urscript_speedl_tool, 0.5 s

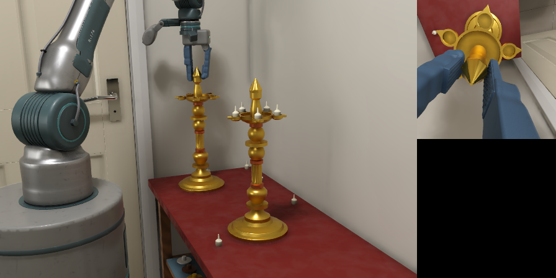R -57 154 1578, 0 100 0, -98 0 17, 30. Base. Camera 520, -1 22 97, 100 3 0

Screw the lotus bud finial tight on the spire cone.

speedl(in_tool([-0.015, -0.005, 0.000, 0.00, 0.01, 1.02]), a=5)
rq_move(193)
set_base([0.000, 0.000, 0.000])
